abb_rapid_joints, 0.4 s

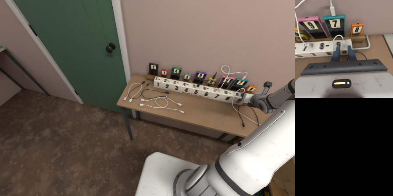R joints 33 36 114 -57 -29 29, 644 -267 113, 78 -2 -62, 0 -100 4, 24. Torso joints 480. Base. Camera -5 172 705, 59 19 -78, 30 -95 0
MoveAbsJ [32.6,36.0,113.6,-56.5,-28.8,29.4], vmax, fine, tool0;
g_MoveTo 24.0;
Set_torso [480.0];
Set_base [0.0,0.0,0.0];

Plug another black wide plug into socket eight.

MoveAbsJ [29.1,29.8,115.9,-50.0,-8.2,21.3], vmax, fine, tool0;
g_MoveTo 29.0;
Set_base [-0.1,0.0,0.0];
